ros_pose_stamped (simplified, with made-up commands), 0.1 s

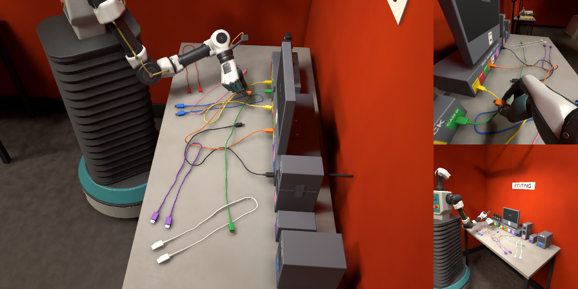R 439 -462 66, 44 -34 -83, -61 -79 0, 4, tips 17 33 125, 16 59 126, 6 45 63, -10 43 56, -22 42 51. Base. Camera -231 -1508 1089, 31 60 -73, 89 -46 0
pose: {position: {x: 0.4392, y: -0.4625, z: 0.0659}, orientation: {x: 0.906, y: -0.306, z: 0.276, w: 0.094}}
gripper: {position: 0.0038}
thumb: {thumb_x: 0.0166, thumb_y: 0.0332, thumb_z: 0.1245}
index: {index_x: 0.0160, index_y: 0.0590, index_z: 0.1256}
middle: {middle_x: 0.0064, middle_y: 0.0451, middle_z: 0.0634}
ring: {ring_x: -0.0098, ring_y: 0.0426, ring_z: 0.0560}
little: {little_x: -0.0219, little_y: 0.0417, little_z: 0.0512}
base: {forward: 0.0000, left: 0.0000, turn_left: 0.000}

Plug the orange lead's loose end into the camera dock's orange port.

pose: {position: {x: 0.4397, y: -0.4617, z: 0.0661}, orientation: {x: 0.906, y: -0.306, z: 0.276, w: 0.095}}
gripper: {position: 0.0000}
thumb: {thumb_x: 0.0177, thumb_y: 0.0402, thumb_z: 0.1228}
index: {index_x: 0.0170, index_y: 0.0516, index_z: 0.1234}
middle: {middle_x: 0.0064, middle_y: 0.0452, middle_z: 0.0636}
ring: {ring_x: -0.0098, ring_y: 0.0425, ring_z: 0.0560}
little: {little_x: -0.0212, little_y: 0.0408, little_z: 0.0519}
base: {forward: -0.0159, left: -0.0203, turn_left: 0.094}
